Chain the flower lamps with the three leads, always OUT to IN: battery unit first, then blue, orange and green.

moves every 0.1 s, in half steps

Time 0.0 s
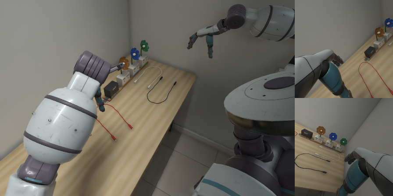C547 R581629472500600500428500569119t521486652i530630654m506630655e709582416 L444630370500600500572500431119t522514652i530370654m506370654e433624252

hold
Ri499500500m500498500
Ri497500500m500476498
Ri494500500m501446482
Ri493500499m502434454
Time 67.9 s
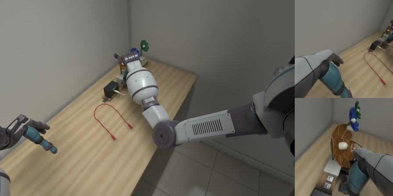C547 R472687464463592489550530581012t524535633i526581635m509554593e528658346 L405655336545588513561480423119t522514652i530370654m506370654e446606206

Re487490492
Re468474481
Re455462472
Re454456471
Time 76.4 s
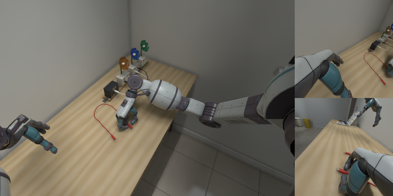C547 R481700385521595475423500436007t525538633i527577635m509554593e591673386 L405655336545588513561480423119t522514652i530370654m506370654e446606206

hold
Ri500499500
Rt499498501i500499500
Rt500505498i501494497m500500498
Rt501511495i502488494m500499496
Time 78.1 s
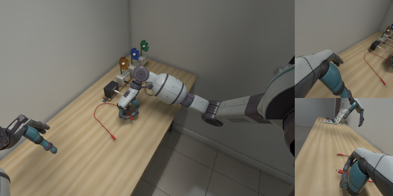C547 R482688393516595472408504460000t525544632i527569635m509555579e596673388 L405655336545588513561480423119t522514652i530370654m506370654e446606206

R515476577504576492500t501512494i502487493e544514487
R515480577504576492500t502514493i503486492e540512488
R515484577504576492500t502516492i503484490e532512486
R515488577502574492500e522512483
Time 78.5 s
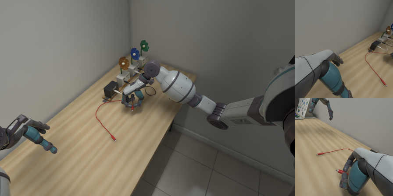C547 R485683408505594467401509511000t525544632i527569635m509556578e604675386 L405655336545588513561480423119t522514652i530370654m506370654e446606206

R517492575502574492500e511512481
R515496574501576490500t502516491
R515496574501576490500
R513496573499576491500
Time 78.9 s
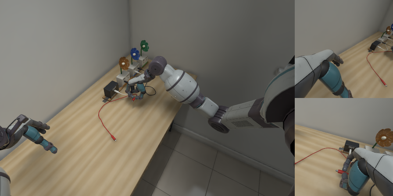C547 R487682423493594466420515558000t525544633i530569635m509556578e604677382 L405655336545588513561480423119t522514652i530370654m506370654e446606206

R514496575497576492500
R514498575497576492500
R514500572497576492500
R514504572496574493500
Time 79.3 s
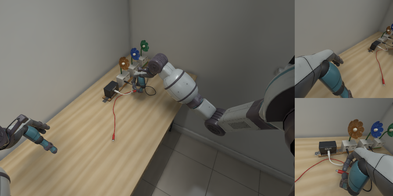C547 R490681438480593470461521590000t525544633i530569635m509556578e599679379 L405655336545588513561480423119t522514652i530370654m506370654e446606206

R513508570496574493500
R513512573494576494500
R513518570494576494500
R510520570495574496500
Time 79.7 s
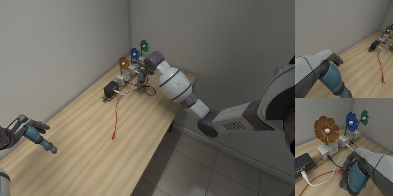C547 R492683454468592477511527596000t525544633i530569635m509556578e588678377 L405655336545588513561480423119t522514652i530370654m506370654e446606206

R503524565495568496500
R488522558496552498500
R471520543499530498500
R470514527501514497500t503516491i501483489
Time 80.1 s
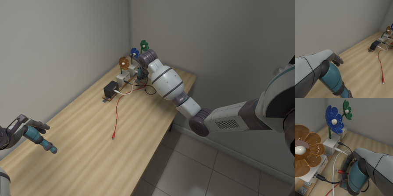C547 R491687466462592487544531585000t525544633i530569635m509556578e576675377 L404655336545588513561480423119t522514652i530370654m506370654e446606206

R481508511
hold
R499500498t503513494i502487492
Rt502509496i501491495m500500498
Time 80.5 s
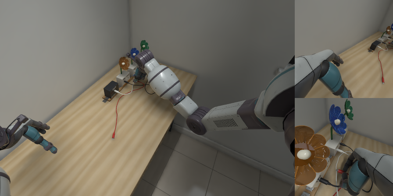C547 R488688467463592488546530584000t525544633i528568635m509556578e574674377 L405655336545588513561480423119t522514652i530370654m506370654e446606206

R498500501t502506497i501493496m500500499
R489500505500504500500
R479500509499506498500t502507497m500500501
R474498508499508498500
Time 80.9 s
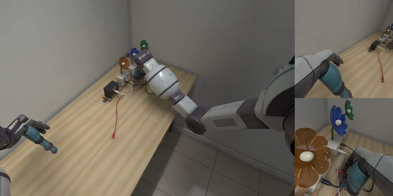C547 R486687468463592488548530583000t526544633i528568635m509556578e571673378 L405655336545588513561480423119t522514652i530370654m506370654e446606206

R481498508501508497500
R491500504
R497498502
R500500500
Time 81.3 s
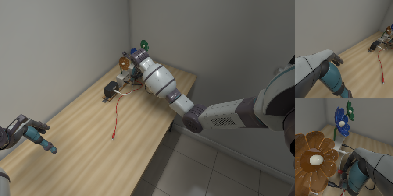C547 R484687469463592489551529581000t526544633i528568635m509556578e568671378 L404655336545588513561480423119t522514652i530370654m506370654e446606206

hold
hold
R495500503499500498500
R493500507
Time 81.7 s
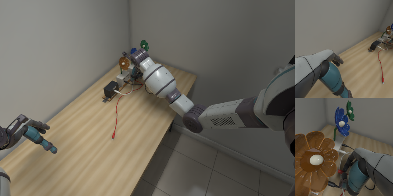C547 R483687469464593489551529581000t526544633i528568635m509556578e568671379 L405655336545588513561480423119t522514652i530370654m506370654e446606206

R489500509499500498500
R488502508
R487500506
R491498504
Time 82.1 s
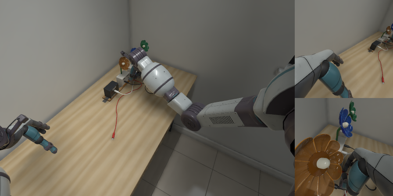C547 R481687471464593489551530581000t526544633i528569635m509556578e566669380 L405655336545588513561480423119t522514652i530370654m506370654e446606206

R493500504
R495500503
R494500502
R492500503i501492495
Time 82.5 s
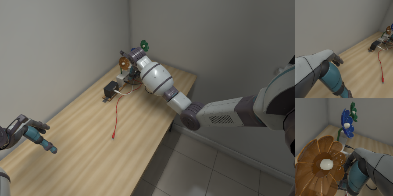C547 R480687472464593489551529581000t526544633i528569635m509556578e565668380 L405655336545588513561480423119t522514652i530370654m506370654e446606206

R491500504t501510496i501490494
R491500504t502512495i502488493
Rt503514494i503487492
R492502503t503515492i503485490
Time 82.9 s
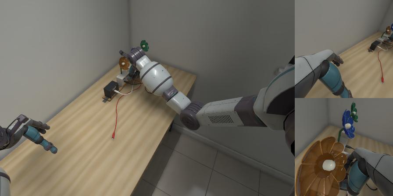C547 R480687472464593489552529580000t525545633i531569636m509556578e564668381 L405655336545588513561480423119t522514652i530370654m506370654e446606206

R489500502t503516491i500482487
R487498499500498500500
Rt506517491i502480487
R494500502i503481488
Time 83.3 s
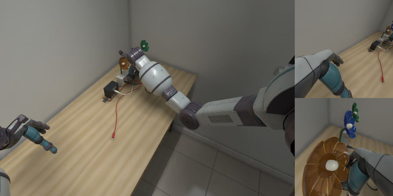C547 R478687472464593489551529581000t523545633i528569636m509556578e563667381 L405655336545588513561480423119t522514652i530370654m506370654e446606206

R494500502
R492500503
hold
R491502504
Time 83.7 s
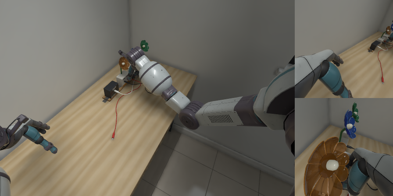C547 R478687472464593489551529581000t523545633i527569636m509556578e563667381 L405655336545588513561480423119t522514652i530370654m506370654e446606206

hold
R489500505
hold
R489502505
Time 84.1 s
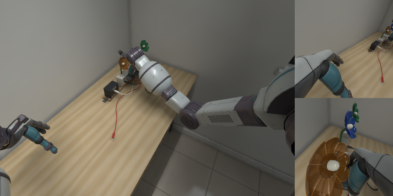C547 R478687472464593489551529581000t523545633i527569636m509556578e563667381 L405655336545588513561480423119t522514652i530370654m506370654e446606206

R487502506
hold
R487502506
hold
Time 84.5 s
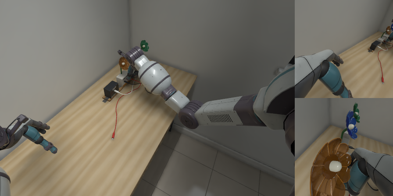C547 R477687473464593489551529581000t523545633i527569636m509556578e562666381 L405655336545588513561480423119t522514652i530370654m506370654e446606206

R491500504
hold
R494500502
R497500499
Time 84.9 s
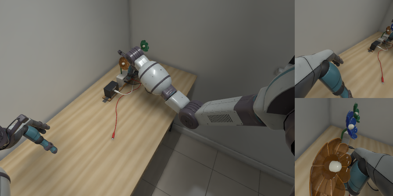C547 R477687473464593489551529581000t523545633i527569636m509556578e562666381 L405655336545588513561480423119t522514652i530370654m506370654e446606206

R500500500
R504500499
hold
hold
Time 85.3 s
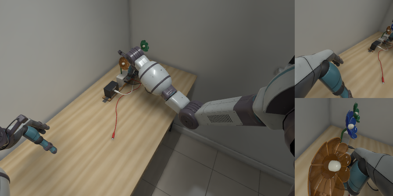C547 R477687473464593489551529581000t524545633i527569636m509556578e563667381 L404655336545588513561480423119t522514652i530370654m506370654e446606206

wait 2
R500500500t504513494i503486491
R498500501t501505498i501495497
Rt500499500i501500500
Ri500501500
Ri500501500
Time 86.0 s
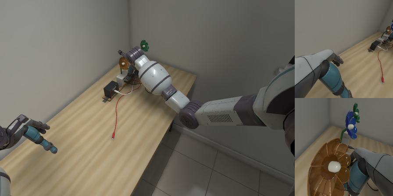C547 R478687473464593489551529581000t524543633i528570636m509556578e563666381 L405655336545588513561480423119t522514652i530370654m506370654e446606206

Rt500499500i499501500
Rt500497500i499503500
Rt501492501i499509499m500499504
Rt501490500i499512499m500498509
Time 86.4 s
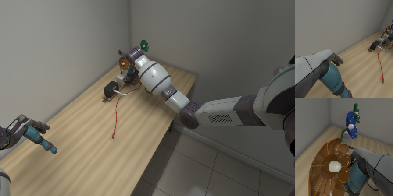C547 R477687473464593489551529581007t524538633i526576635m509555580e563666381 L405655336545588513561480423119t522514652i530370654m506370654e446606206

Rt500492502i499508500m500498509
Rt500495500m500499509
R507490500m500500506
R518474498t500499499m500501504
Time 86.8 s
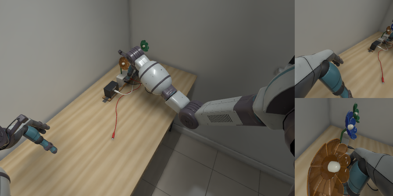C547 R478686473464593489551529581016t525532634i526582636m509554591e563667381 L404655336545588513561480423119t522514652i530370654m506370654e446606206

R531464496t499500499m500501502
R539468491t499502500e528510506
R544476483499498498500t500503500
R542480472499494498500
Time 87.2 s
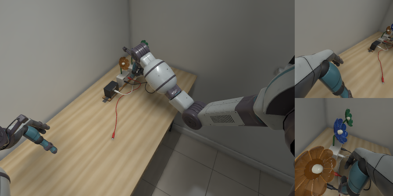C547 R486680470465593489551529581014t524534633i526582636m509555592e568669382 L405655336545588513561480423119t522514652i530370654m506370654e446606206

R525480455502480499500
R501476432506462501500t500501500
R482472411507444500500
R473474398507434500500
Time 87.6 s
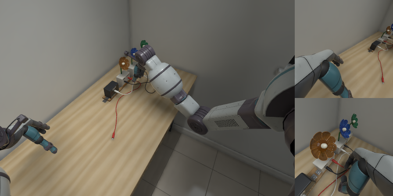C547 R486675455469594484526525593013t524535633i526582636m509555593e575674378 L405655336545588513561480423119t522514652i530370654m506370654e446606206

R470480393508428502500e548522490
R467490390508428504500e551520490
R467496390508428504500
R467502390507426507500
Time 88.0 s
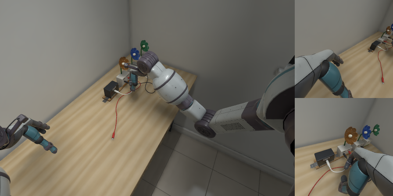C547 R480673433478595478478518596013t524535633i526582636m509555593e585678376 L405655336545588513561480423119t522514652i530370654m506370654e446606206

R467506390506426508500
R467512390504428509500
R466514391504428509500
R467518390502428511500
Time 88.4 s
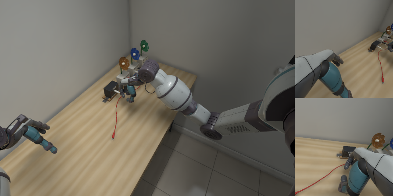C547 R474676411486595473433511574013t524535633i526582636m509555593e592680374 L405655336545588513561480423119t522514652i530370654m506370654e446606206

R467524390501426512500
R466530388499426513500
R467536392499430513500
R469542398499434513500
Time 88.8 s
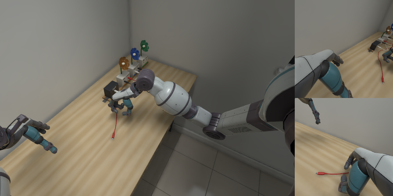C547 R468682388494595470406505534013t524535633i526582636m509555593e595681374 L405655336545588513561480423119t522514652i530370654m506370654e446606206

R473544412498444511500
R480538430496454508500
R486526454496470505500
R491512479498484504500
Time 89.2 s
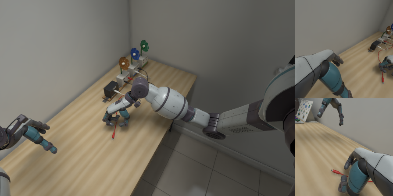C547 R465689376499595468400501506013t524535633i526582636m509555593e594681374 L404655336545588513561480423119t522514652i530370654m506370654e446606206

hold
R498500501498500501500
hold
R499502498
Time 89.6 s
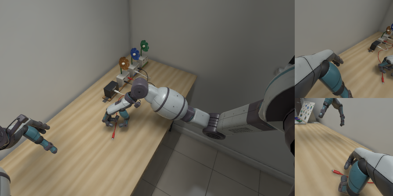C547 R465689376498595468400500505013t524535633i526582636m509555593e594681374 L405655336545588513561480423119t522514652i530370654m506370654e446606206

R492512488
R486526476
R484534472
R486532476
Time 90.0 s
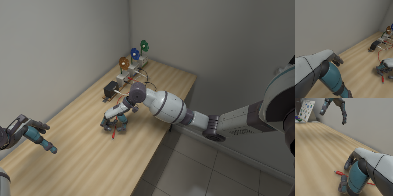C547 R462694372499595467400500505013t524535633i526582636m509555593e593682371 L405655336545588513561480423119t522514652i530370654m506370654e446606206

R490528485
R496524491
R499522498
R500520500
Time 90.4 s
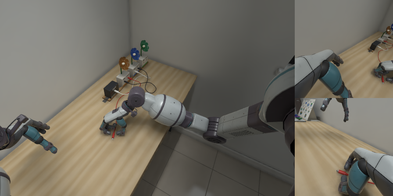C547 R461698370498595467400500505013t524535633i526582636m509555593e594683369 L405655336545588513561480423119t522514652i530370654m506370654e446606206

hold
R500504500
hold
Ri500499500
hold
R500504500
R500506500
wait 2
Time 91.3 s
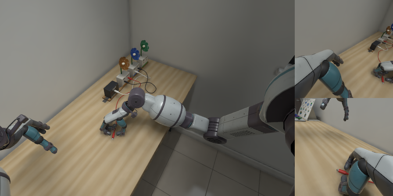C547 R461699370498595467400500505012t524535633i526581635m509555593e594683369 L405655336545588513561480423119t522514652i530370654m506370654e446606206

Rt500501500i500498500
R500504500t500504500i501495500
hold
Ri501496501
R500502500500498500500i500496501
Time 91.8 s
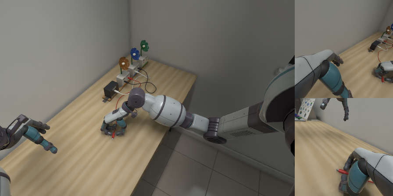C547 R461699370498595467400500505006t525539633i527576635m509555593e594683369 L405655336545588513561480423119t522514652i530370654m506370654e446606206

Rt499502500i500495500
Rt499503501i500495500
Rt500503501i501495500
Rt500504501i501495500
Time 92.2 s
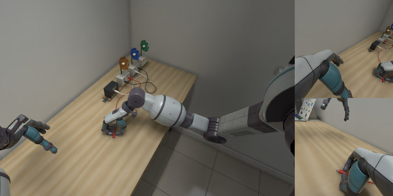C547 R461699370498595467400500504001t524541633i527570636m509555593e594683369 L405655336545588513561480423119t522514652i530370654m506370654e446606206

Rt500499500i500499500
Rt501506497i501494496m500500498
Rt501512494i502488492m500499496
Rt502517492i503484490
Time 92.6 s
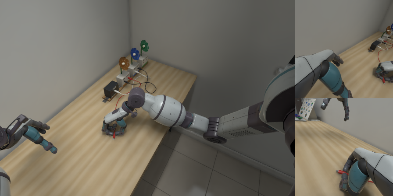C547 R461700370499595467400500504000t525543632i528568635m509554591e594683369 L405655336545588513561480423119t522514652i530370654m506370654e446606206

Rm500500496
R500498500i503485492m500500496
R500494500t501513495i501488494m500500496
R500476500t501512495m500500496
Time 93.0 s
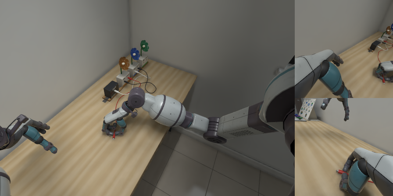C547 R461699370499595467400500504000t524543633i527568635m509554585e594683369 L405655336545588513561480423119t522514652i530370654m506370654e446606206

R503458505500504500500t501508497i502492496m500500496
R515452523499512498500i501493496m500500496e500498507
R532462544499520496500m500500496e516500506
R549470571499532496500t501509496i501492495m500501497e536502507
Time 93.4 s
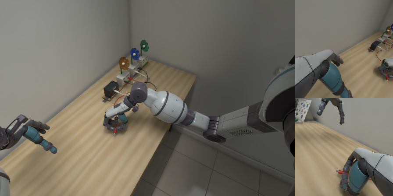C547 R464691374497594467401501512000t524543633i527568635m509554580e595683371 L404655336545588513561480423119t522514652i530370654m506370654e446606206

R563472591500540493500t501508496i501493496e550500510
R574478600500546493500t502510496i502491495m500502499e554502510
R577480602499548491500t502511495i502489494e552500506
R579484601499548491500t502513494i503488493e548502504
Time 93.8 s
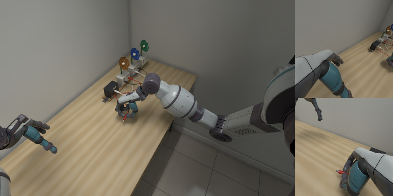C547 R478686393491594468409505541000t524543633i527568635m509556578e605683372 L405655336545588513561480423119t522514652i530370654m506370654e446606206

R577482602499548491500t502515492i503486491
R577490602499548491500t502517491i502484490
R577490605497548492500
R575494606497548492500t503517491
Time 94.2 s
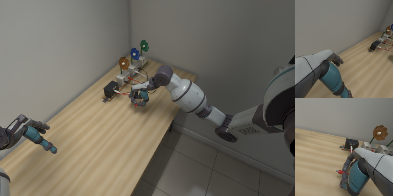C547 R493683413486594470427510568000t524544633i529568636m509556578e613683373 L404655336545588513561480423119t522514652i530370654m506370654e446606206

R574496607497550492500i502484489
R567498609497550492500
R564498611496550493500
R557496615496548493500
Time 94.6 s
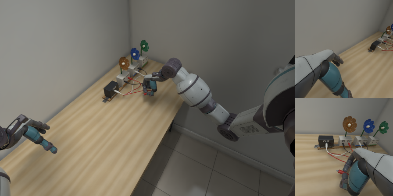C547 R506682435479594473455516588000t524544633i527568635m509556578e616682374 L405655336545588513561480423119t522514652i530370654m506370654e446606206

R554498618496548493500
R545500619494548494500
R539502620494550494500
R531504623495548496500
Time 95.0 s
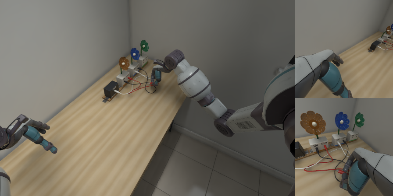C547 R516682459473593475486522597000t524544633i527568635m509556578e612679380 L405655336545588513561480423119t522514652i530370654m506370654e446606206

R525504625495548496500
R519508627495546496500
R513510628496546498500
R508516627496544498500
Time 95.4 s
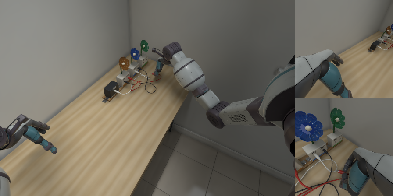C547 R520683484467592480517527595000t524544633i527568635m509556578e602673389 L405655336545588513561480423119t522514652i530370654m506370654e446606206

R503516623496544498500
R494516614496540498500
R484516602499532498500
R469514576502520499500
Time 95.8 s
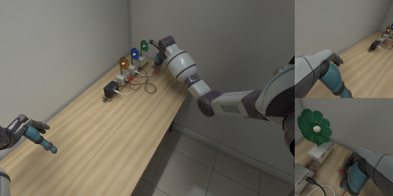C547 R519686508463592485542531585000t524544633i527568635m509556578e589663400 L405655336545588513561480423119t522514652i530370654m506370654e446606206

R460512548503510498500
R471508522
R486502507
R497500499503500501500
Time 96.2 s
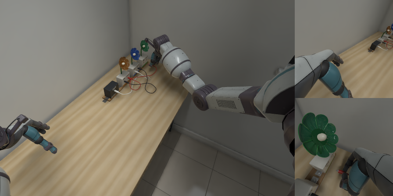C547 R514688514463592487546530584000t524544633i527568635m509556578e583658403 L404655336545588513561480423119t522514652i530370654m506370654e446606206

Rt503514493i503487492
Rt502509496i502491495m500500499
Rt502507497i501493496
R498500501
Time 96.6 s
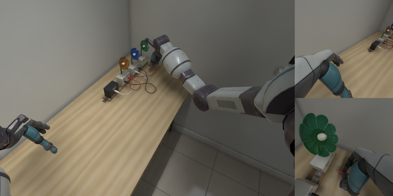C547 R514688514463592488546530584000t525544633i527568636m509556578e583658403 L405655336545588513561480423119t522514652i530370654m506370654e446606206

R497500502
hold
hold
hold
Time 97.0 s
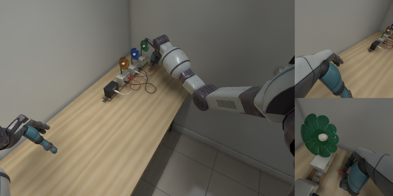C547 R514688515463592488546530584000t525544633i527568636m509556577e583658403 L405655336545588513561480423119t522514652i530370654m506370654e446606206

R487500506500504500500
R476500514501506502500
R472498516501508502500
R479498512500506500500
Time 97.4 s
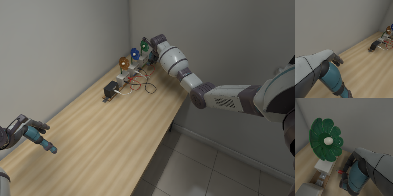C547 R510688517462592489549530582000t525544633i527568636m509556577e579655404 L404655336545588513561480423119t522514652i530370654m506370654e446606206

R489498505500504500500
hold
hold
hold
